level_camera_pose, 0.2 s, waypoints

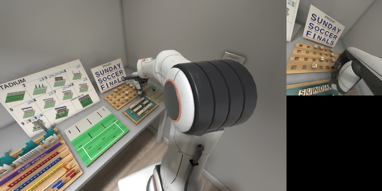R -37 566 620, 0 100 -1, -24 1 97, 5, tips 24 48 154, 26 85 157, 9 62 105, -14 57 94, -30 56 85. Camera 637, 0 70 72, 100 0 0
R491642405500600499476501597005t500500500i500500500m500500500r500500500l500500500

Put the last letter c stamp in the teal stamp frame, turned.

R489642409500600499490501599005
